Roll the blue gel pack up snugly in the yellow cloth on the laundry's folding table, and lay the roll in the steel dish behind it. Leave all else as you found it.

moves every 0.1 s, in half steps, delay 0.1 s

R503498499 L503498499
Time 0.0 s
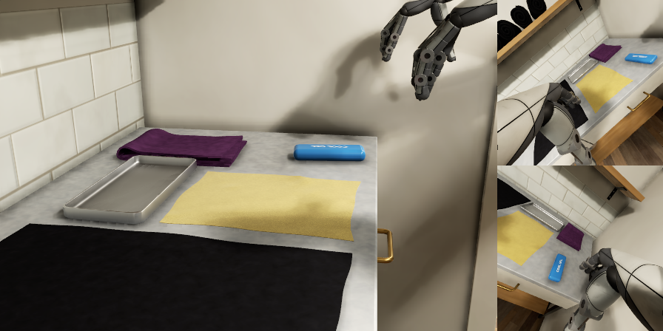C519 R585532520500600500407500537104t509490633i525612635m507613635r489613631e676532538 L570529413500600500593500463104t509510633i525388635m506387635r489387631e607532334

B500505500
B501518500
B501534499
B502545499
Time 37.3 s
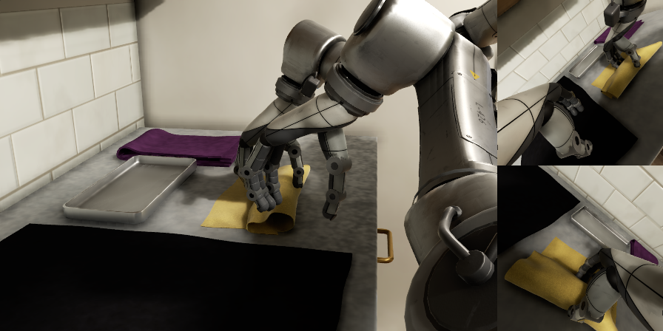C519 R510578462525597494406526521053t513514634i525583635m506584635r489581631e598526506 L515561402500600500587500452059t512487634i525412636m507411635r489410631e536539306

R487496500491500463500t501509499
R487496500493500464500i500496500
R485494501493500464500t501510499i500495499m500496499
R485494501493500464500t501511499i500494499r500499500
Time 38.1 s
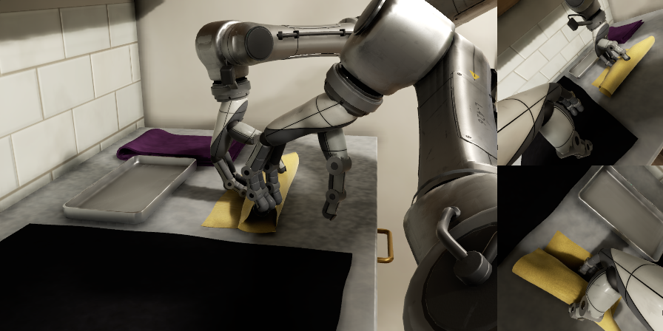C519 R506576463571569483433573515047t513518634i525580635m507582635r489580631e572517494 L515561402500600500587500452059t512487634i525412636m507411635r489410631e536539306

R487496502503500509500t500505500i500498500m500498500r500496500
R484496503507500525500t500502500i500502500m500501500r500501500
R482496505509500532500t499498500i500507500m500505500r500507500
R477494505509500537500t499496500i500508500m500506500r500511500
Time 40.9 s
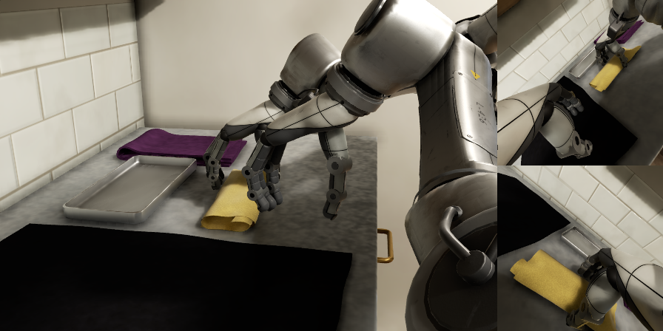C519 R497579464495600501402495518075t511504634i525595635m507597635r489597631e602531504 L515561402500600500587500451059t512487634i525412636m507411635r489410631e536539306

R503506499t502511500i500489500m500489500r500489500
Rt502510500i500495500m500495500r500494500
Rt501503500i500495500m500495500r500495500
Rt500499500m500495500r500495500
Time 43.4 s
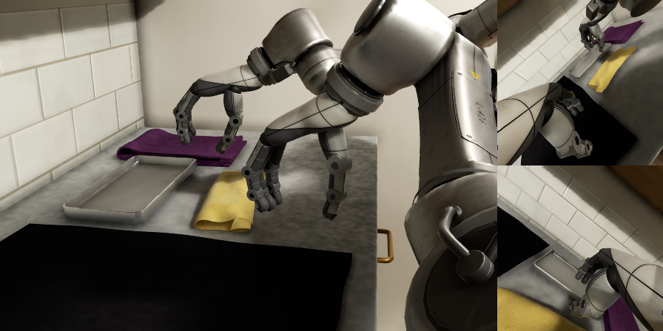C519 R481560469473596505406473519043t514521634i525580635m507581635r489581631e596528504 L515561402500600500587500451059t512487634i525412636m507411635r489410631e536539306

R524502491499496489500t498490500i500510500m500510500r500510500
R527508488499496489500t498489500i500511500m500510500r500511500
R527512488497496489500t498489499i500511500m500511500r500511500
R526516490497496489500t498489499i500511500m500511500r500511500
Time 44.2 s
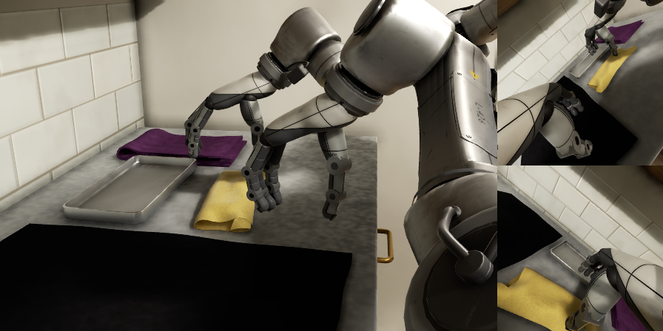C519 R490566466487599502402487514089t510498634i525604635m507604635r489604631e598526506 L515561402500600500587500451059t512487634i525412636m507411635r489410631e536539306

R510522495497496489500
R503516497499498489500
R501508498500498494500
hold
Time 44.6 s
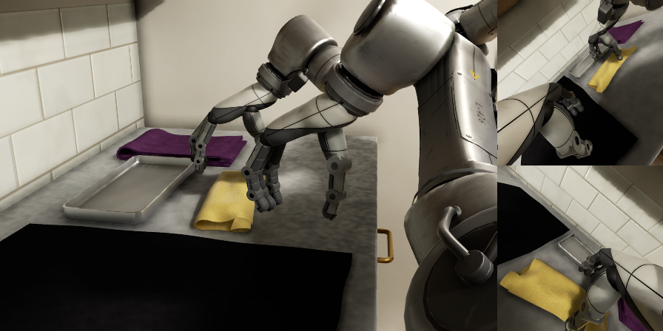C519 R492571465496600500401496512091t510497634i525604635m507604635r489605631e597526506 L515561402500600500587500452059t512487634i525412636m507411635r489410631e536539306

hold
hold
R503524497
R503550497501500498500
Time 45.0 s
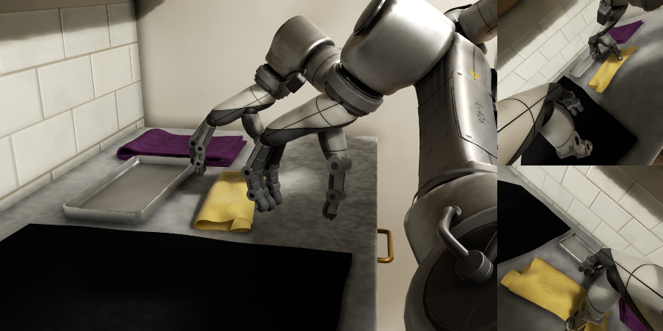C519 R492571465496600500401496511091t510497634i525604635m507604635r489605631e597525506 L515561402500600500587500451059t512487634i525412636m507411635r489410631e536539306

R503552499
R503536499e501512492
R503520497e499504496
hold
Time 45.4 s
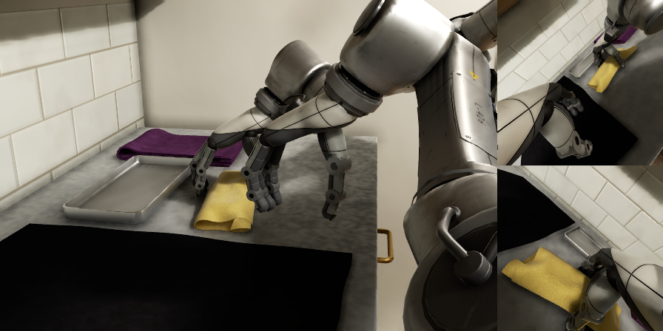C519 R493582465498600500401498511091t510497634i525604635m507604635r489605631e598529504 L515561402500600500587500451059t512487634i525412636m507411635r489410631e536539306

hold
Rt500501500i500497500m500498500r500497500
Rt501504500i500494500m500494500r500494500
Rt501507500i500491500m500491500r500491500
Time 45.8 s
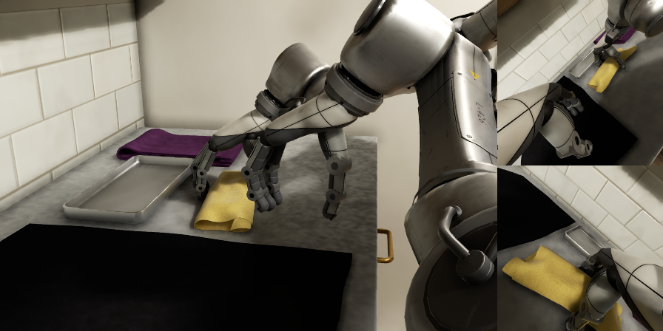C519 R493582465497600500401497511089t510498634i525603635m507603635r489603631e598529503 L515561402500600500587500451059t512487634i525412636m507411635r489410631e536539305

Rt502510500i500490500m500490500r500490500
Rt502510500i500490500m500489500r500489500
Rt502511500i500490500m500489500r500489500
Rt502510500i500489500m500489500r500489500
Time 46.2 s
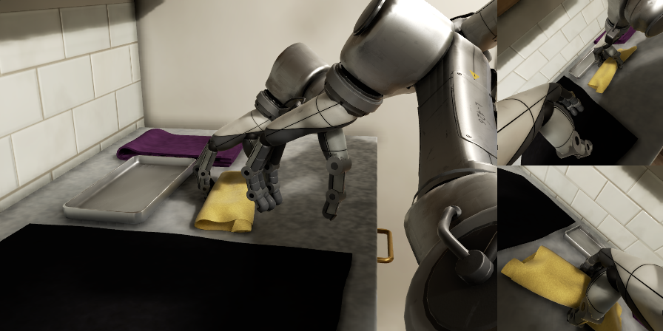C519 R493582465497600500401497511064t512510634i525590635m507590635r489590631e598529503 L515561402500600500587500451059t512487634i525412636m507411635r489410631e536539305

Rt502510500i500495500m500495500r500495500
Rt500499500i500495500m500495500r500496500
Rt500505500i500497500m500498500r500495500
Rt501514498i499492499m500496499
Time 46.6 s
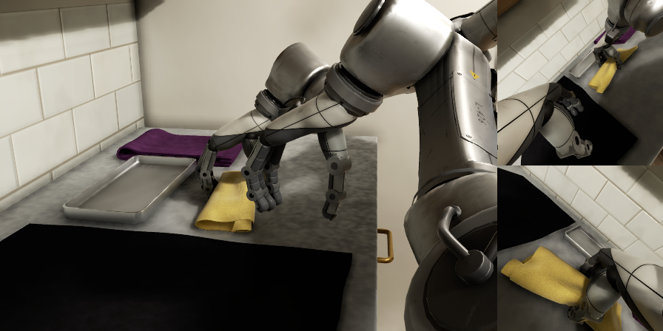C519 R493582465497600500401497511056t512512634i525584635m507584635r489584631e598529503 L515561402500600500587500451059t512487634i525412636m507411635r489410631e536539305

Rt502525496i499488498m500494498r500496500
Rt502526496i499487498m500493498
Rt502526496i499486498r500496499
Rt502526496m499492499
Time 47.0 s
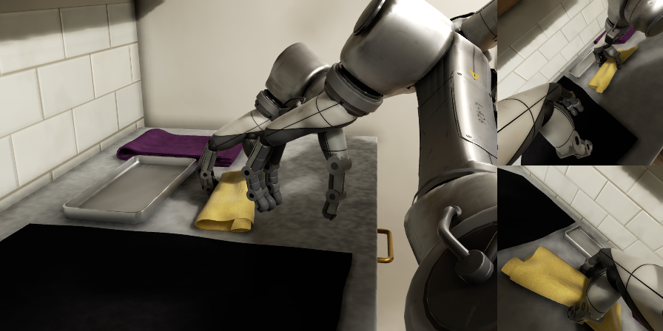C519 R493582465497600500401497511055t512513634i525584635m507584635r489583632e598529503 L515561402500600500587500451059t512487634i525412636m507411635r489410631e536539305

Rt502526496
Rt502526496
Rt502527496
Rt502527496
Rt502527496
R503490499t502527496
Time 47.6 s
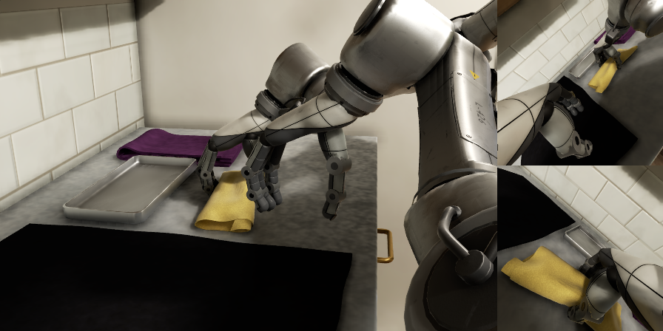C519 R493582465497600500401497511055t512513634i525583635m506583635r489583631e598529503 L515561402500600500587500451059t512487634i525412636m507411635r489410631e536539305

R501482498t502527496
R501470498t502527496
R501460498499500502500t502527496
R500448500501502509500t502527496
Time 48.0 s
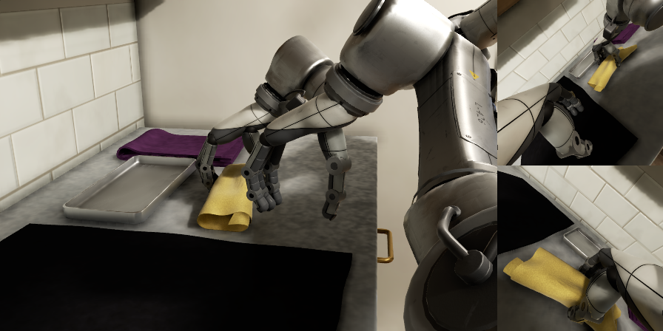C519 R493578465497600500401497511055t512512634i525583635m506583635r489583631e598528504 L515561402500600500587500451059t512487634i525412636m507411635r489410631e536539305

R493440502503504516500t502527496
R477432505502504520500t502527496
R458430512502504521500t502527496
R442438517503504522500t502527496
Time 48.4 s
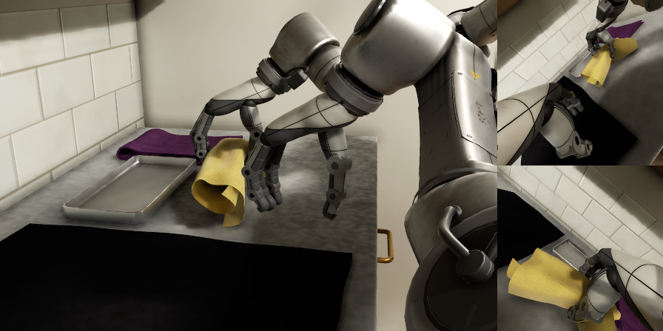C519 R489565466486599502402486513054t512512634i525583635m506583635r489583631e598526506 L515561402500600500587500451059t512487634i525412636m507411635r489410631e536539305

R431450520503504522500t502527496e464494487
R424464522503504522500t502527496e462498482
R419472523503504522500t502527496e460504473
R419480524505504523500t502527496e458508466
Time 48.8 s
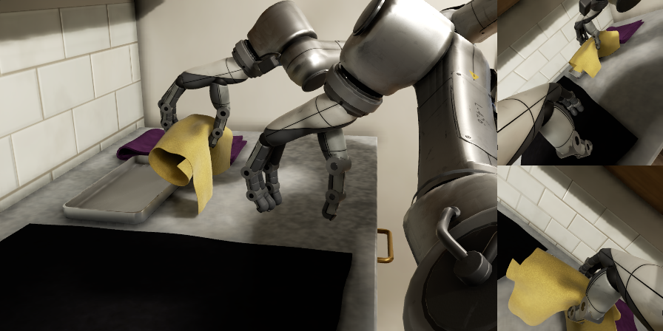C519 R473556471471596504406471516054t512512634i525583635m506583635r489583631e592525504 L515561402500600500587500452059t512487634i525412636m507411635r489410631e536539306

R419484523505506523500t502527496e458512459
R419494523505506523500t502527496i499486498e456516453
R417498524505504525500t502527496e454518446
R415504523505504525500t502527495e450518438
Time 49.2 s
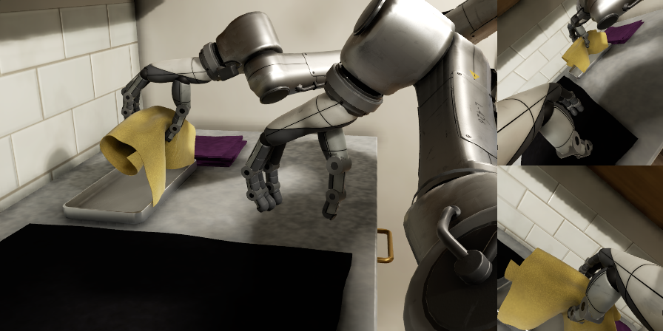C519 R454554477457590509412456518054t512512634i525583635m506583635r489583631e584527496 L515561402500600500587500452059t512487634i525412636m507411635r489410631e536539306

R419508523505504523500t502527495m500492498
R431512518505504523500t502528495
R450514511505504523500t502528495
R476512503t502528495
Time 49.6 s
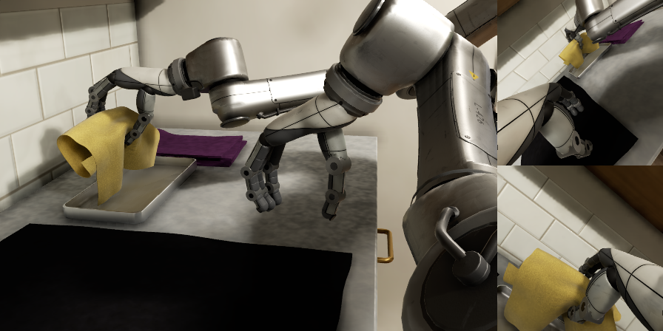C519 R437556482444582513420442518054t512512634i525583636m506583635r489583631e574530483 L515561402500600500587500452059t512487634i525412636m507411635r489410631e536539306

Rt502528495r500497500
Rt502528495
Rt502528495
Rt502528495
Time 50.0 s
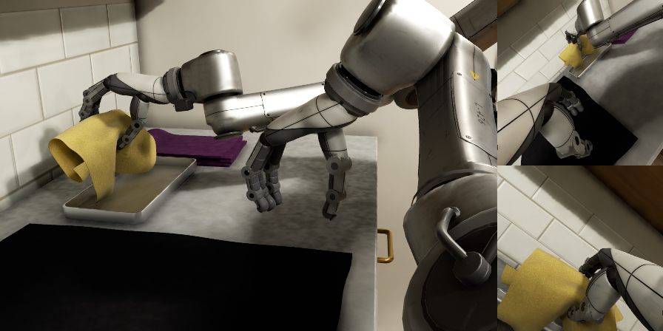C519 R435557482441579514423439518054t512512634i525583636m506583635r489583631e572533477 L515561402500600500587500451059t512487634i525412636m507411635r489410631e536539306

Rt502528495
Rt502528495
Rt502528495
Rt502528495
R508506496t502528495
R514518494t502528495
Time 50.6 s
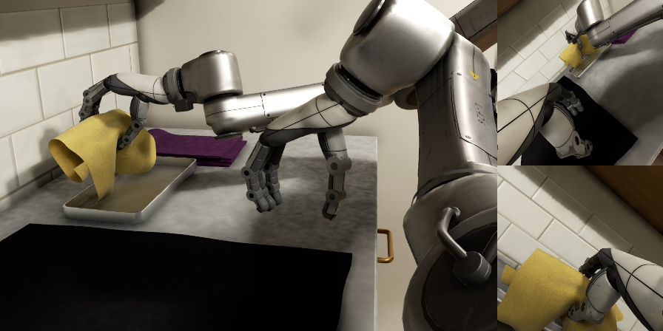C519 R435558482440579514423439518054t512512634i525583636m506583635r489583632e572533477 L515561402500600500587500452059t512487634i525412636m507411635r489410631e536539305

R521528492t502528495
R525530493t502528495
R528530496t502528495
R530530497t502528495
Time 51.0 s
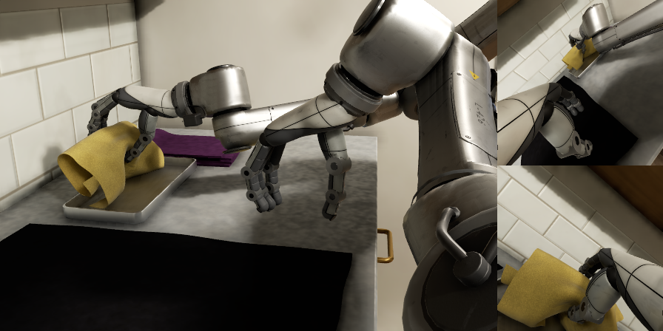C519 R439564481441579514423439518054t512512634i525583636m506583635r489583632e575537475 L515561402500600500587500451059t512487634i525412636m507411635r489410631e536539305

R532530493t502528495
R530528493t502528495e520520490
R529528495499500497500t502528495e516512501
R525524493498500493500t502528495
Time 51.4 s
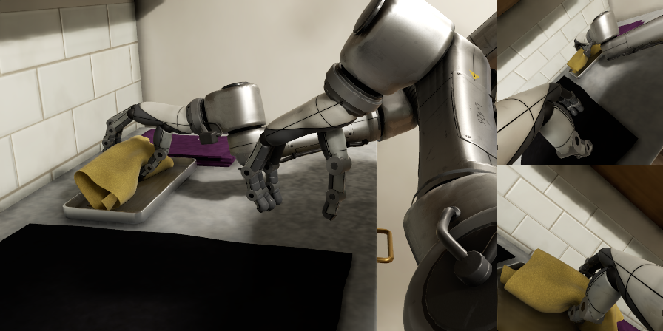C519 R445571480441579514423439518054t512512634i525583636m506583635r489583632e581543473 L515561402500600500587500451059t512487634i525412636m507411635r489410631e536539305

R521520494495500482500t502528495
R516514495493500468500t502528495
R512512495491500462500t502528495r500496499
R509512497490500459500t502528495
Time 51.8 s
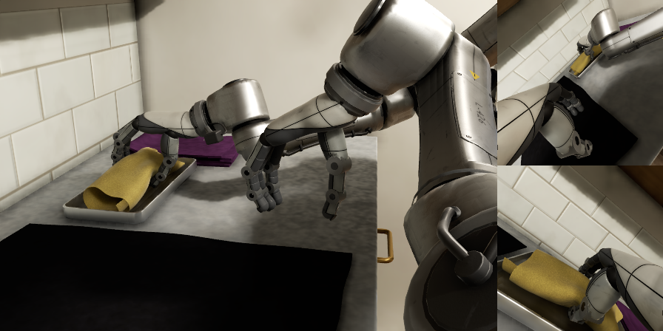C519 R449576479454588511414453521054t512512634i525583636m506583635r489583632e582539480 L515561402500600500587500452059t512487634i525412636m507411635r489410631e536539305

R505508497490500459500t502528495
R501508498492500460500t502527496i499485497r500497500
R496510499492500460500t502527496
R496510501491500462500t502527496
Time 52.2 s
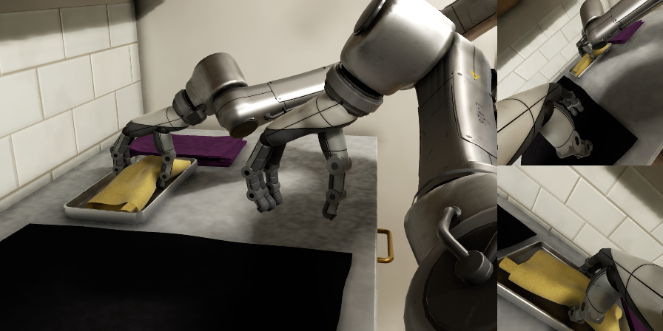C519 R450580479481598505405481523054t512513634i525583636m506583635r489583631e573527486 L515561402500600500587500452059t512487634i525412636m507411635r489410631e536539305

R498506499492500472500t502522497i499490498m500495498r500499499
R501502498t500509500i500499500m500502500r500504500
R503502499t500499500i500508500m500508500r500509500
Rt499496500i500509500m500509500r500509500
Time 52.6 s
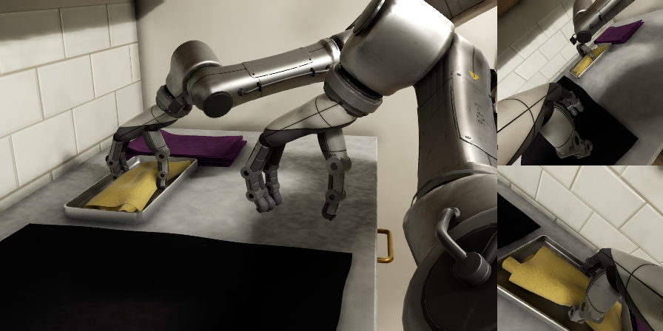C519 R450581479497600500403497523056t512513634i525585635m507585635r489586631e564519483 L515561402500600500587500451059t512487634i525412636m507411635r489410631e536539306

Rt499495500i500508500m500508500
Rt499494500i500504500m500503500
Ri500501500
R503496497t499496500
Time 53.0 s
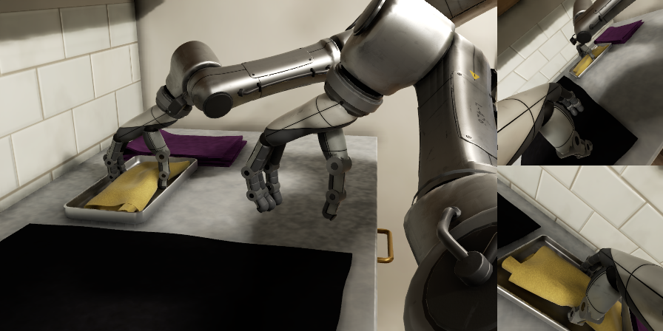C519 R450581479498600500403497523068t512510634i525594635m507594635r488593631e564519483 L515561402500600500587500451059t512487634i525412636m507411635r489410631e536539305

R503482497t499496500r500501500
R504460499i500501500m500501500r500502500
R509438497t500498500i500503500m500503500r500504500
R521424494t500499500e510474535
